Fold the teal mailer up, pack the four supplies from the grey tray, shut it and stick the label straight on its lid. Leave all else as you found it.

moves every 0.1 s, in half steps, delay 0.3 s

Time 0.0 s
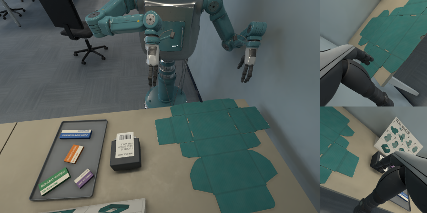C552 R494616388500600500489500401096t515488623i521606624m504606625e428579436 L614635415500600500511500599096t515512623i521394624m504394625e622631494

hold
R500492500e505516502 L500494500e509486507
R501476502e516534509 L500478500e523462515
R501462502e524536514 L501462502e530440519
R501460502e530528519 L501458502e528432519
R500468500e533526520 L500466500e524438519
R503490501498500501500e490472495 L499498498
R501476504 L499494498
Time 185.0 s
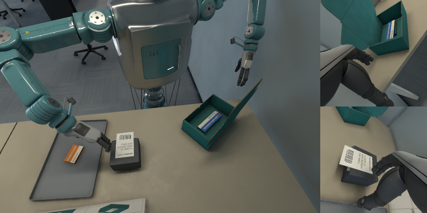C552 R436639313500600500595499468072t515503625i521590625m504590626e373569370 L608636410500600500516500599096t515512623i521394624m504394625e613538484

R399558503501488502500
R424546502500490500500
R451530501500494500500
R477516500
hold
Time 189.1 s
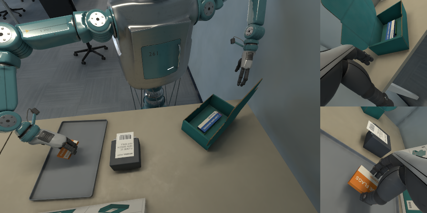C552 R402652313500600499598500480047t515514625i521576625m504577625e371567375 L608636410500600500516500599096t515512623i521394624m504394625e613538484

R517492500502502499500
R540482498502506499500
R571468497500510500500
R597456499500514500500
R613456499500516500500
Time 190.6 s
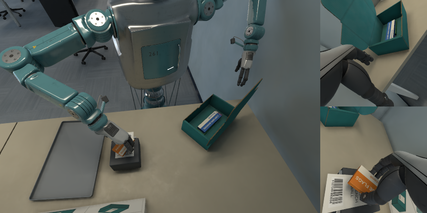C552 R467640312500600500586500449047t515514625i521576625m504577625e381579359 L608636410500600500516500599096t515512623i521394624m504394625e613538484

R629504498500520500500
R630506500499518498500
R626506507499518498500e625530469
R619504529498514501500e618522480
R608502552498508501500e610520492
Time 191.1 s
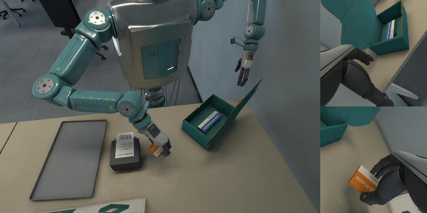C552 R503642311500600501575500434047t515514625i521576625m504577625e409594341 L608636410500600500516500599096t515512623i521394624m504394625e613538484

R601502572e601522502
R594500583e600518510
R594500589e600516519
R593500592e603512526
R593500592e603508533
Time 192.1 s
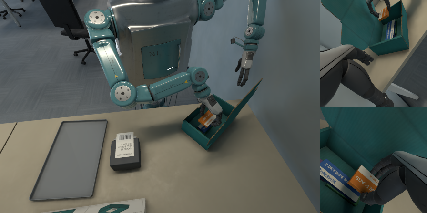C552 R558643347500600500569500428047t515514625i521576625m504577625e468604344 L608636410500600500516500599096t515512623i521394624m504394625e613538484

R504562505e500520513
R501548502
R500530500
R500516500t500508499i499495500m501496500
Rt500503500i500498500m500499500
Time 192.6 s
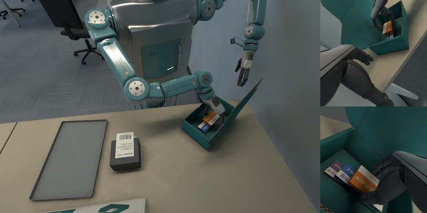C552 R565656355500600500569500428047t515514625i521576625m504577625e478604350 L608636410500600500516500599096t515512623i521394624m504394625e613538484

Rt500499500i500501500m500501500
Rt500499500i500501500m500502500
Rt500498500i500502500m500502500
Rt500498500i500502500m500503500
Rt500495500i500506500m500506500
Rt500496500
Rt500498500
hold
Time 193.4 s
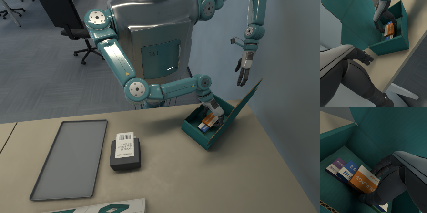C552 R565659355500600500569500428052t515512625i521579625m504579626e478606351 L608636410500600500516500599096t515512623i521394624m504394625e613538484

hold
hold
R500484500
R499466498
R494444494500498500500
R488428490500494500500
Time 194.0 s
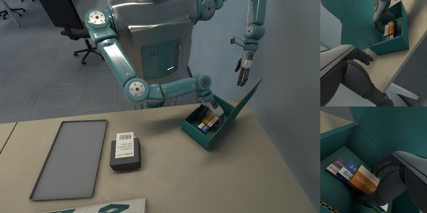C552 R565659355500600500569500428060t515509625i521584625m504584626e478606351 L608636410500600500516500599096t515512623i521394624m504394625e613538484

R469434473500482500500e460464455
R447454455500468500500
R428474437501458502500
R416488428501452502500
R412494423500448500500
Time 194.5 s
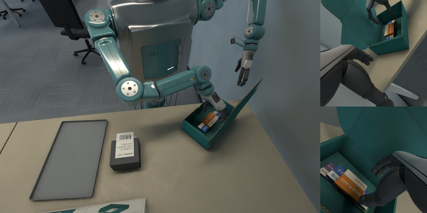C552 R561644350500600499576499435060t515509625i521584625m504585626e474600345 L609636410500600500516500599096t515512623i521394624m504394625e613538484

R412496423502448499500
R418494428502452499500
R425496434501456502500
R444496450501466502500e451474494
R465496468500478500500
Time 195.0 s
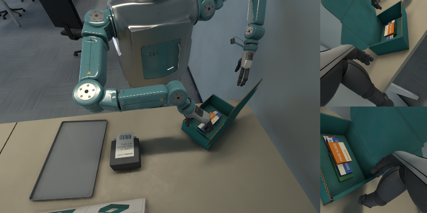C552 R538641331501600500597499475060t515509625i521584625m504585626e444593334 L608636410500600500516500599096t515512623i521394624m504394625e613538484

R484500487500488500500
hold
hold
hold
R498500501
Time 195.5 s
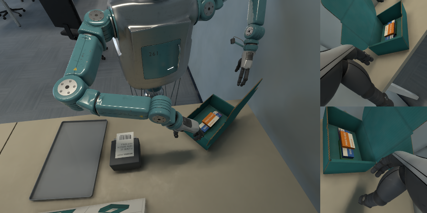C552 R527640321501600500600499498060t515509625i521584625m504585626e432588332 L608636410500600500516500599096t515512623i521394624m504394625e613538484

B500500501
R500500500 B498499509
B494496524
B490493540
B488491553
B486490562
B485489565
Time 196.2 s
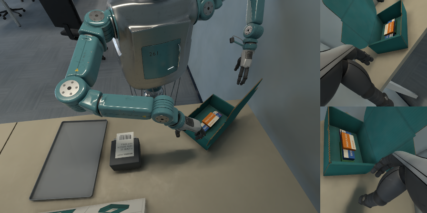C552 R530640323500600501600500501060t515509625i521584625m504585626e435588331 L609636414500600500513500599096t515512623i521394624m504394625e610538489

B485489563
B487490557
B489492547
B493495532
B497498515
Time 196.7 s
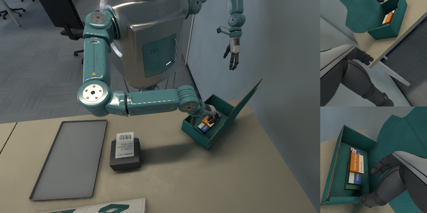C552 R548640341500600500597500524060t515509625i521584625m504585626e454588326 L603636447500600500490500599096t515512623i521394624m504394625e588538520

hold
hold
hold
hold
hold
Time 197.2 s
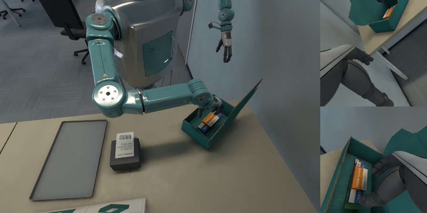C552 R555640350500600500594500534060t515509625i521584625m504585626e463588325 L599636461500600500479500598096t515512623i521394624m504394625e576538532

hold
R495498493504506499500t500504500i500496500m500496500 L503498486496496506500t500491501i500503501m500504500
R488496485511514496500t500509500i500491500m500490500 L505496468491490512500t500486501i500509501m500509500
R480492473519524493500t500511500i500488500m500488500 L512492445486482520500t500484501i500511501m500512500
R472490463526532490500t500511500i500488500m500488500 L515490424481474528500t500487500i501512500m500512500
R465488457530538489500t500509500i500495500m500494500 L516490411476472532500t500487500i501511500m500512500
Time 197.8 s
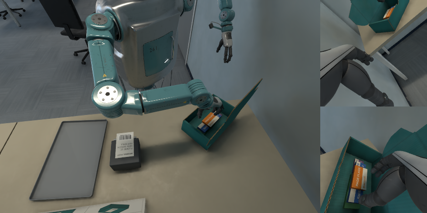C552 R555640349501600502595499532059t515509625i521583625m504584626e462589325 L599636460498600499479501598096t515510623i521395624m504395625e576539532

R463488456532540488500t500503500i500496500m500496500 L517490407474470535500t500486500i500511500m500512500
R463488456534540488500i500499500 L519490406474468535500t500485500i500512500m500512500
R463490456534540488500t500503499i500495499m500497499 L516490405474468535500t500488500i500512500m500512500
R463490456532540488500t500502500i500499500m500499500 L514490405474470535500t500492500i500512500m500512500
R463490458532540488500t500502500 L518490408474468535500t500499500i500511500m500511500e499660485
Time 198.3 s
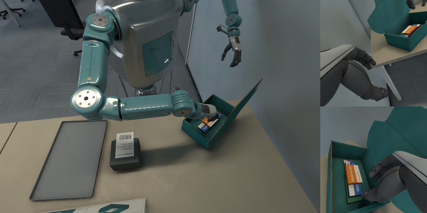C552 R547637340513596523599486501032t515523625i521570626m504570626e445591324 L602633439475594478456509589060t515488624i521413626m504413625e585552529

R463488458531540486500m500501500 L520492408474466535500t500498500i500506500m500505500
R462490459531542486500 L517492407474466535500m500501499
R462490459532542488500 L516492405476470532500t501486497i500508498m500504499
R463490458534540488500 L518494408479474529500t500499500i500502500m500501500
R464490460534540488500 L523496417484480521500t501491498i500508498m500505499
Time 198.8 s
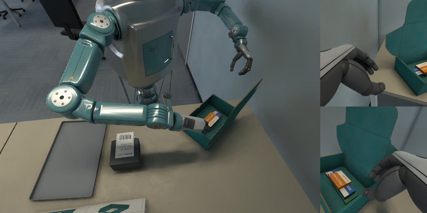C552 R538633329537583542589481459028t515525625i521568625m504568626e427591326 L606630413457574448429508570032t515477624i521430626m504430626e588588523

R464492460532540488500 L530498425490488512500t499506502i500497501m500500501
R469492462530538489500 L533498433t500504501
R479492461526534490500 L532500442i500495501m500498501
R505494460521524492500 L527500456m500499500
R530496459513514495500 L518500472t500501500
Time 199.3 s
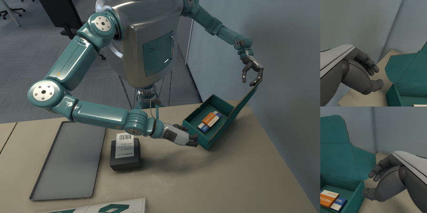C552 R529629318563564545564490424029t515525625i521568625m504569625e413589330 L612628388455553428415500553019t516469623i521436624m504433625e587611504

R547498459e547514483 L510500486
R550500463500502500500e553510481
R540500470e544508486
R527500482e530506493
R514500491
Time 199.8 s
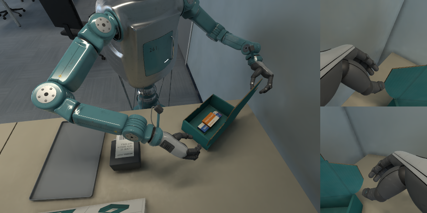C552 R532628307574553541548500413029t515525625i521568625m504569625e416593330 L618628378455553428415500553028t515474624i521431625m504431625e589613491

hold
hold
hold
R507500508t500502500i500498500m500498500 L491500493t500498500i500502500m500502500
R518500519t500506499i500497500 L483500483t500495499i500503499m500502499
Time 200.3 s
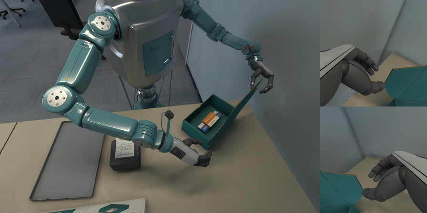C552 R539628303574553541548500412029t515525625i521568625m504569625e423594328 L618628378456553428415500552028t515475624i521431625m504431625e589613491

R527502528t500502500i500499500 L473500472t500499500i500502500m500502500
R533500533 L466498466
R532500529 L468500471
R523500522t500502500i500497500m500497500 L477500478t500498500i500502500m500502500
R512500510t500505500i500494500m500495500 L488500490t500495500i500505500m500505500
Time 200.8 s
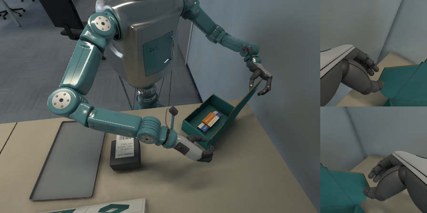C552 R543628307574553541548500412024t515528624i521566626m504567625e425597328 L613628373455553428415500552023t515472624i521434625m504433625e589615489

Rm500495500 Lm500505500
R500500500t500505500i500494500m500495500 L500500500t500496500i500505500m500505500
Rt500505500i500494500m500495500 Lt500496500i500505500m500505500
Rt500505500i500494500m500495500 Lt500496500i500505500m500505500
Rt500505500i500494500m500495500 Lt500496500i500505500m500505500
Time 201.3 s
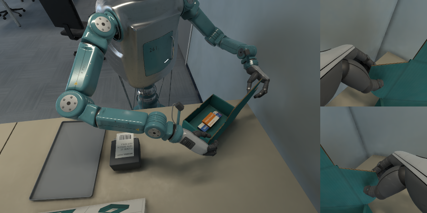C552 R548628311574553541548500412015t515531625i521561626m504562625e429601329 L609628369456553428415500552016t515469624i521438625m504438625e587617485

Rt500505500i500494500m500495500 Lt500496500i500505500m500505500
Rt500505500i500495500m500495500 Lt500496500i500505500m500505500
Rt500502499i500497499m500499499 Lt500495500i500505500m500505500
Rt501510496i499493497m500497498 Lt500495498i500503498m500502498
Rt502520492i499487494m500494497 Lt501485494i499508496m500505497
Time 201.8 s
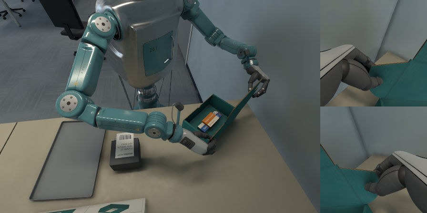C552 R548628311574553541548500412002t516538625i521553626m504556626e429601329 L609628369456553428415500552004t515464625i521445626m504445626e587617485

Rt503528487i498485492m501492496 Lt503477489i499513493m500508495
Rm501494497 Lt503476489i499513493
Rt503529487i496485493m501493497 Li498514494m501510495
Rt502527489
Rt502527488
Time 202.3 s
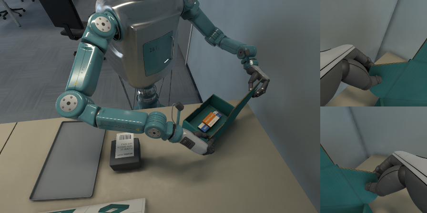C552 R548628311574553541548500412000t516538624i525549625m504552624e429601329 L609628369456553428415500552000t515460624i522449624m504446625e587617485

Ri494483492m500491496 Li501514493
hold
hold
hold
hold
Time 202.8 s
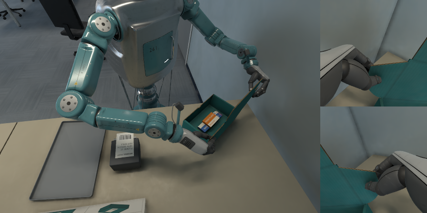C552 R548628311574553541548500412000t515540624i522551626m505553625e429601329 L609628369456553428415500552000t515460623i523449625m504446625e587617485

R498500501500504500500 L498500501500498500500
R496502508501516502500t505526488 L492500503500484500500
R497502514501528502500 L486500507500470500500
R495502517500536500500e502558535 L481500507500464500500
R495502517499538498500e509558537 L481500505498464501500t503476489i493512494
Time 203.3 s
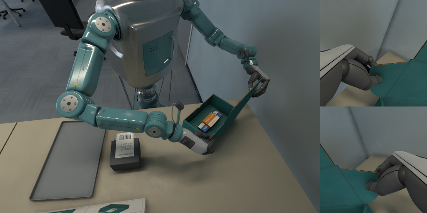C552 R548628311575553539546500411000t514540624i520551626m505553625e429601330 L609628369457553427414500551000t516461624i527451624m504447625e587618485

R495502521501538497500t506526488m499490494 L478500504498462501500
R494502525502538499500 L474500505500462500500
R496502529500536500500 L470502507500464500500t505477490m500512493
R496502531500534500500 L468502505500466500500e438534469
R499502537500534500500 L463502503500468500500
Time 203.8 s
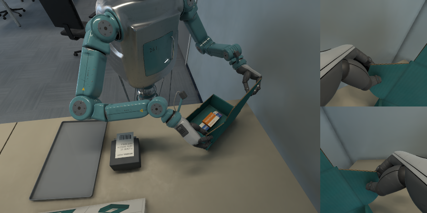C552 R546628315584553512515500401000t514540624i520551626m504554625e430615338 L606628371484553417402500519000t514460623i522449624m504445626e574630482

R502502540500534500500 L460504500501468502500
R508502546502530499500e554536544 L453504494501470502500e447516460
R513502548502526499500e560530542 L450502486500472500500e465508462
R521500546500524500500e561524539 L455502480500476500500e479502461
R525500540500518500500m502493497 L459502476501482502500t505477490i498515493m502508496e492496460
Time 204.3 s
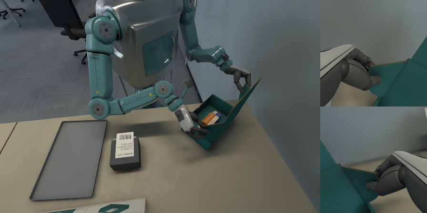C552 R544628322583553485483499402000t514540624i520551626m503553624e439628350 L599627374510553416401500488000t514460623i522449624m502447625e556639474

R522500530500510500500 L472502481501490502500e502494471
R515502518500504500500t503520492i500484494m501496498 L482500485500496500500t502481492i497513494m501504498e509494484
R511502507502498499500t500507498i500494498m500498499 L492500490t498493498i495505498m500501500e518494498
R506502498502492499500t499499500i500499499m499500499 L503500497500508500500t496500500i496501500m499499501e528494511
R498502488502486499500t499499500i499500500 L514502503500514500500t497501500i499500500m499498500e530494525
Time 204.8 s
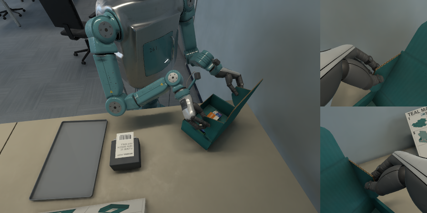C552 R547628329579553469464499407000t517540624i520554627m504551624e452633359 L591628371526553419405500469000t520462624i527447625m503451623e552639465

R489504483503482501500t499501500i500499500 L521502510501516502500t498499500i499501500m500499500e532494535
R485504478503480501500t499501499i500501500 L524502514501520502500t499500499i499500499m500499499
R484502474500476500500t499499499i500504500m499502500 L527502516500524500500t499501499i499498499m500498500
R477500477500474500500t499493499i499512499m500510501 L525502523500526500500t499508499i500491499m499489500
R467500480500472500500t499498499i501511499m500506501 L522500532500528500500t499504500i500495500m501492501
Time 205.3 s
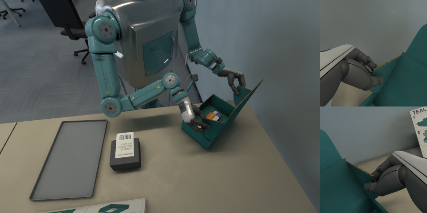C552 R546628326581553476472500404001t517537625i519554627m503552623e449632356 L594628372520553418403500477001t517463624i523446626m502449623e558637469

R459498481500468500500t499494500i501510498m501508501 L520498542500532500500t499508501i500492501m501489502
R455500480500464500500t499498500i502502499m501503501 L520500544500536500500t499504501i499495501m502495502e556452595
R461500469500460500500t500492501i501505500m501508501 L532500535500538500500t499509501i499490501m501491501e566434589
R474502458500458500500t500495500i501502500m501505500 L543500525500540500500t500502500i499497500m501498500
R494500449500458500500t500491500i500507500m500509500 L550500503500542500500t500506500i500494500m500494500
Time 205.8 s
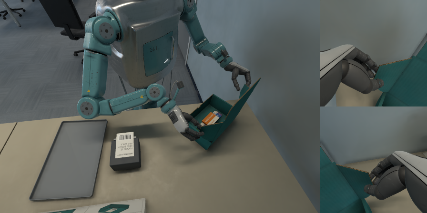C552 R538628321585553499498500400015t516532624i520564625m503560624e430624347 L599628380497553415400500504017t516470624i522438625m503437625e570632487

R512500451502460499500t500497500i500502500m500503500 L550500486500542500500t500501500i500499500m500499500
R525498459502464499500t500493500i500506500m500507500 L542498474499538503500t500506500i500494500m500494500
R531498469500466500500t500492500i500508500m500508500 L529498468499532503500t500507500i500492500m500492500
R535498479500468500500t500496500i500504500m500504500e544438456 L520500463500530500500t500503500i500497500m500497500
R537498484500474500500t500493500i500507500m500507500e549450465 L511500460500528500500t500506500i500494500m500494500
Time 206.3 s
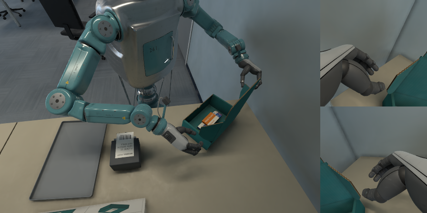C552 R535628311579553530535500407030t515524624i521569625m504569625e416604335 L610628382466553423409500540031t515476625i521431626m504431625e588612501

R537498491500478500500i500505500 L505498462500524500500t500505500i500495500m500495500
R523498500500486500500 L498498477
R508500504 L497500492500504500500
hold
R501500502
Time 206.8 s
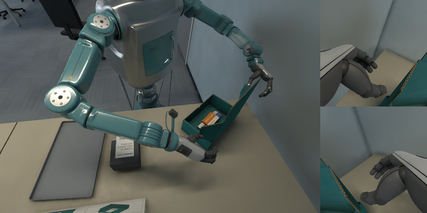C552 R544628307569553549557500418049t515515624i521578625m504579625e427591326 L613628373448553433421500562048t515484625i521422626m504421625e597601490

R505500502t500498500i500502500m500502500 L498500494t500503500i500498500m500498500
R518500508 L491500480
R528500513500502500500i500502500 L483500470500502500500
R518500521 L476500481
R504500528 L473500497
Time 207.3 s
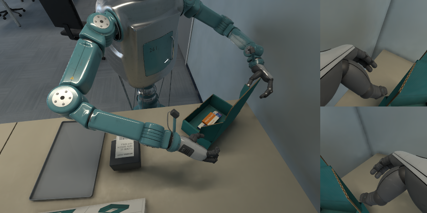C552 R545628308569553549558500419052t515513624i521580625m504581625e429592325 L613628372447553433422500562053t515487625i521419626m504419625e597602489

R496500531 L469500503
R501500532 L468500499t501500500
R507500530 L471500496
R509500531 L471500491
R513500529 L470500488
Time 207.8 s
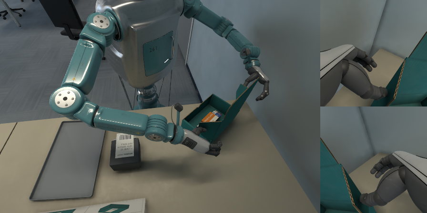C552 R548628314569553548557500418054t515512624i521582625m504582625e430592325 L606628369447553434422500563055t514488625i521418626m504418625e597603487

R517500528t501499500 L471500485t502501500
R522500524t502499500 L476500481e497508486
R523500523t502502500i500497500m500497500 L477500478t502498500i500503500m500503500
R523500522t502507500i500496500m500498500 L477500478t502493500i500505500
R521500518t502516498i500490499m500495499 L480500480t502484498i500510499m501506499
